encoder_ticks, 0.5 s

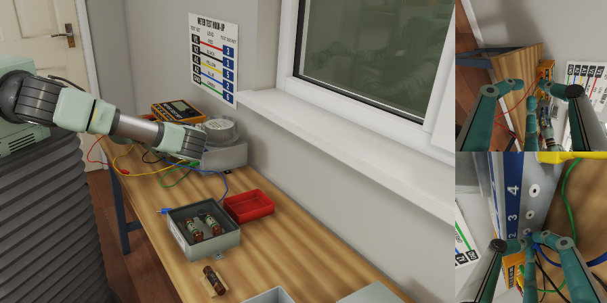R joints 57 42 -90 127 44 -125 -7, 523 -231 811, 81 -27 -52, -28 61 -75, 3, tips 0 -5 142, 12 3 146, -10 4 145. L joints 16 52 -9 106 -114 54 -14, 566 302 880, 71 -56 -42, 57 11 82, 28, tips 0 22 146, 19 -11 146, -19 -11 147. Torso joints 299. Base. Camera -488 -932 1397, 81 39 -45, 43 -90 0
2693,2531,1029,3495,2548,620,1967,3,0,-5,142,12,3,146,-10,4,145,2230,2636,1943,3256,748,2666,1893,28,0,22,146,19,-11,146,-19,-11,147,299,0,0,2048

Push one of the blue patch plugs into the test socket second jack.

2714,2546,1020,3469,2527,680,1936,19,0,10,133,-18,-10,123,19,-11,122,2233,2634,1940,3254,747,2667,1893,28,0,22,147,19,-11,146,-19,-10,147,299,0,0,2048
